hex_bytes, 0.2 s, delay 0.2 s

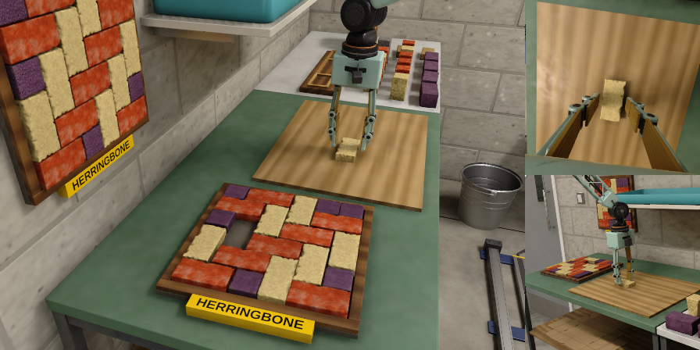R 245 566 1126, 0 100 0, -95 0 33, 66. Base. Camera 622, 0 52 85, 100 -1 0

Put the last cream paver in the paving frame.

7FD8018048008008009F6800800800
